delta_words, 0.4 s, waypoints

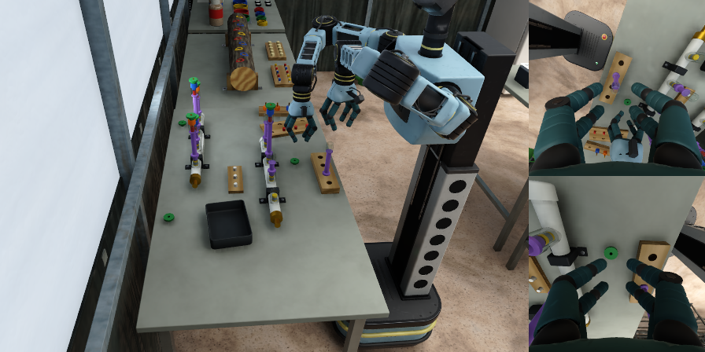R 143 796 1276, 2 99 -17, 99 1 14, 25, tips 19 -21 131, 19 21 131, -19 21 131, -19 -20 131. L 243 658 1143, 1 100 -1, -90 0 -44, 37, tips 19 27 131, 19 -26 131, -19 -26 131, -19 26 131. Base. Camera 904, 1 61 79, 100 -2 0

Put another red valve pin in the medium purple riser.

R left 25 down 52 away 156 tipaway 8 ccw 23 tipleft 2 close 1i500499500m500501500r500500500 L left 16 down 60 away 45 cw 6t500500500i500499500m500500500r500500500 B500500500
